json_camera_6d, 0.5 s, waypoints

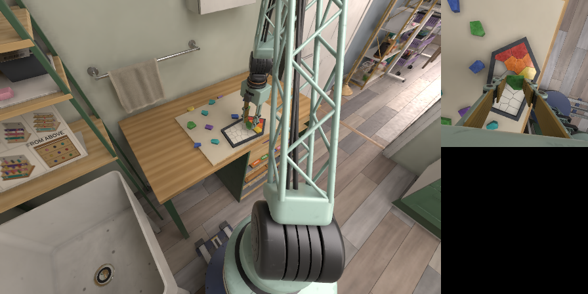R 164 -141 1024, 0 62 79, 67 58 -45, 50. Base. Camera 784, 0 -63 -77
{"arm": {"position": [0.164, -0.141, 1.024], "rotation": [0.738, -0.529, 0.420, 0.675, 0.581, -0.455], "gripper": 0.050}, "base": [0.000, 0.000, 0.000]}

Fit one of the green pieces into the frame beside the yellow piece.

{"arm": {"position": [0.175, -0.113, 1.015], "rotation": [0.870, -0.381, 0.312, 0.492, 0.673, -0.552], "gripper": 0.036}, "base": [0.000, 0.000, 0.000]}
